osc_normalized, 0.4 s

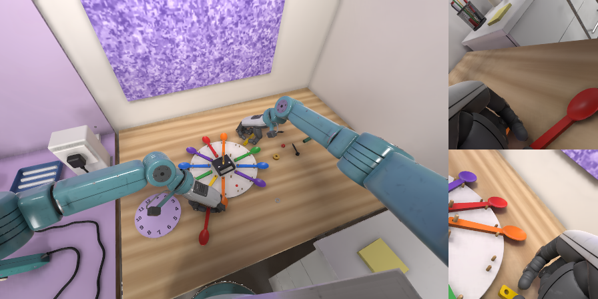R 624 -177 7, -7 12 -99, 74 67 3, 4, tips 18 32 107, 20 58 108, 6 45 64. L 365 -2 8, -1 -3 -100, 24 97 -3, 5, tips 18 -31 107, 19 -57 109, 6 -45 64. Base. Head -9 51. Camera 136 -12 579, 62 -10 -78, -15 -99 0

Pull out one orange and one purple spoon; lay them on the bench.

[-0.298, 0.010, 0.161, -0.022, -0.016, 0.142, 0.78, 0.000, -0.008, -0.001, -0.006, 0.036, -0.007, 0.000, -0.005, 0.057, 0.270, 0.094, 0.153, 0.009, 0.039, 0.324, 0.78, 0.000, 0.005, -0.007, -0.006, -0.042, -0.007, 0.000, 0.007, 0.062, 0.000, 0.000, 0.000, 0.000, 0.000]
